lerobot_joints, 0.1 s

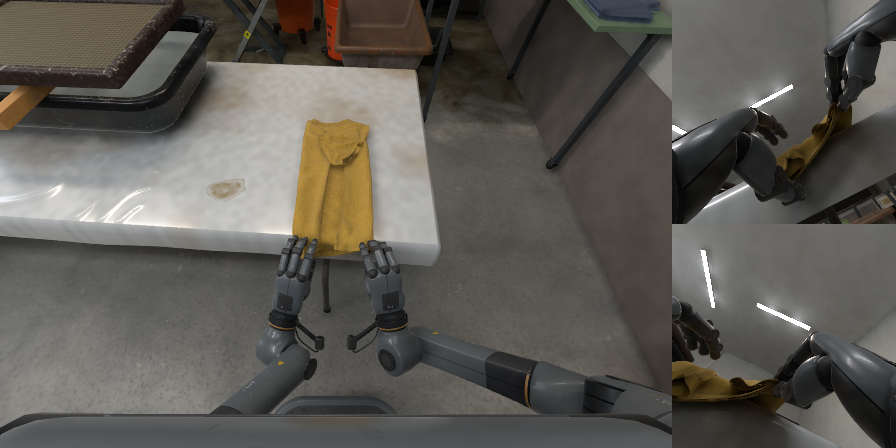R joints 11 35 -68 75 -117 -83 151, 454 -65 754, 97 23 -6, 7 0 100, 0, tips 16 36 124, 24 50 125, 6 52 126, -13 48 121. L joints -9 11 -43 73 24 69 -20, 467 59 707, 95 -29 -6, -7 -1 -100, 72, tips 17 -3 124, 28 -91 125, 6 -91 124, -17 -91 121. Torso joints 581. Base. Head 0 55. Camera 122 0 1324, 57 0 -82, 0 -100 0
{"right_j1.pos": 10.9, "right_j2.pos": 34.7, "right_j3.pos": -68.4, "right_j4.pos": 75.4, "right_j5.pos": -116.7, "right_j6.pos": -83.0, "right_j7.pos": 150.5, "right_grip.pos": 0, "right_thumb_x.pos": 16.3, "right_thumb_y.pos": 35.8, "right_thumb_z.pos": 123.8, "right_index_x.pos": 23.7, "right_index_y.pos": 50.1, "right_index_z.pos": 124.8, "right_middle_x.pos": 5.6, "right_middle_y.pos": 52.0, "right_middle_z.pos": 125.9, "right_ring_x.pos": -12.6, "right_ring_y.pos": 47.8, "right_ring_z.pos": 121.4, "left_j1.pos": -9.3, "left_j2.pos": 11.2, "left_j3.pos": -43.4, "left_j4.pos": 73.0, "left_j5.pos": 24.1, "left_j6.pos": 68.8, "left_j7.pos": -20.4, "left_grip.pos": 75, "left_thumb_x.pos": 16.9, "left_thumb_y.pos": -2.8, "left_thumb_z.pos": 123.6, "left_index_x.pos": 27.6, "left_index_y.pos": -91.0, "left_index_z.pos": 124.7, "left_middle_x.pos": 5.6, "left_middle_y.pos": -91.3, "left_middle_z.pos": 124.1, "left_ring_x.pos": -16.6, "left_ring_y.pos": -91.3, "left_ring_z.pos": 121.5, "t1.pos": 580.5, "forward.pos": 0.0, "left.pos": 0.0, "turn_left.pos": 0.0, "pan.pos": 0.1, "tilt.pos": 55.0}

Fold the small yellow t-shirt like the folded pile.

{"right_j1.pos": 10.9, "right_j2.pos": 34.7, "right_j3.pos": -68.5, "right_j4.pos": 75.4, "right_j5.pos": -116.7, "right_j6.pos": -83.0, "right_j7.pos": 150.5, "right_grip.pos": 0, "right_thumb_x.pos": 23.0, "right_thumb_y.pos": 75.7, "right_thumb_z.pos": 102.5, "right_index_x.pos": 21.8, "right_index_y.pos": 25.4, "right_index_z.pos": 111.9, "right_middle_x.pos": 5.6, "right_middle_y.pos": 37.1, "right_middle_z.pos": 117.5, "right_ring_x.pos": -13.1, "right_ring_y.pos": 47.7, "right_ring_z.pos": 121.4, "left_j1.pos": -8.2, "left_j2.pos": 10.9, "left_j3.pos": -42.9, "left_j4.pos": 72.4, "left_j5.pos": 24.5, "left_j6.pos": 68.2, "left_j7.pos": -20.1, "left_grip.pos": 75, "left_thumb_x.pos": 17.0, "left_thumb_y.pos": -2.5, "left_thumb_z.pos": 123.6, "left_index_x.pos": 27.1, "left_index_y.pos": -91.2, "left_index_z.pos": 124.7, "left_middle_x.pos": 5.6, "left_middle_y.pos": -91.5, "left_middle_z.pos": 124.1, "left_ring_x.pos": -16.1, "left_ring_y.pos": -91.5, "left_ring_z.pos": 121.5, "t1.pos": 580.5, "forward.pos": 0.0, "left.pos": 0.0, "turn_left.pos": 0.0, "pan.pos": 0.2, "tilt.pos": 55.0}
